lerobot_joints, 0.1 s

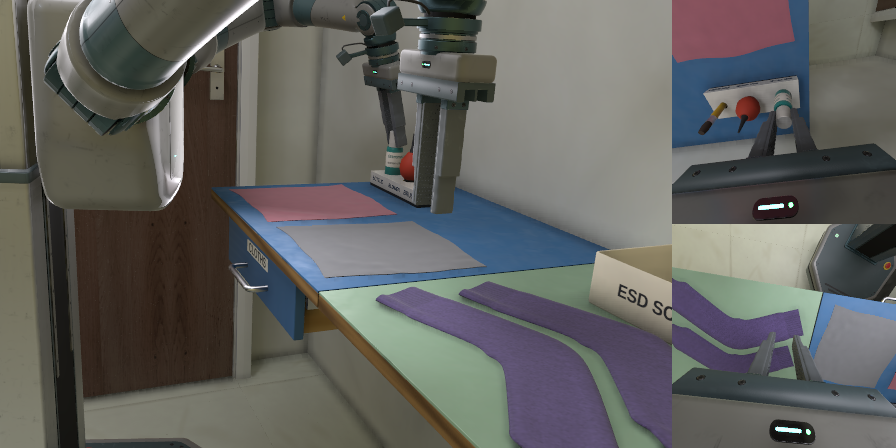R joints 135 59 -121 127 -68 85 -135, 449 -330 961, 0 0 -100, -28 96 0, 32. L joints 121 63 -113 121 -90 81 -107, 553 349 927, 25 7 -97, -28 96 0, 26. Torso joints 564. Base. Camera 234 -1080 1139, 13 95 -27, 99 -12 6
{"right_j1.pos": 135.3, "right_j2.pos": 58.7, "right_j3.pos": -121.0, "right_j4.pos": 127.0, "right_j5.pos": -67.5, "right_j6.pos": 85.0, "right_j7.pos": -135.4, "right_grip.pos": 25, "left_j1.pos": 120.5, "left_j2.pos": 63.2, "left_j3.pos": -113.1, "left_j4.pos": 121.4, "left_j5.pos": -90.3, "left_j6.pos": 81.3, "left_j7.pos": -107.0, "left_grip.pos": 20, "t1.pos": 564.1, "forward.pos": 0.0, "left.pos": 0.0, "turn_left.pos": 0.0}

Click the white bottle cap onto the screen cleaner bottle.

{"right_j1.pos": 135.3, "right_j2.pos": 58.7, "right_j3.pos": -121.0, "right_j4.pos": 127.0, "right_j5.pos": -67.5, "right_j6.pos": 85.0, "right_j7.pos": -135.4, "right_grip.pos": 25, "left_j1.pos": 119.8, "left_j2.pos": 63.4, "left_j3.pos": -113.3, "left_j4.pos": 121.6, "left_j5.pos": -91.2, "left_j6.pos": 80.6, "left_j7.pos": -106.8, "left_grip.pos": 12, "t1.pos": 564.2, "forward.pos": -0.1, "left.pos": 0.0, "turn_left.pos": 0.0}
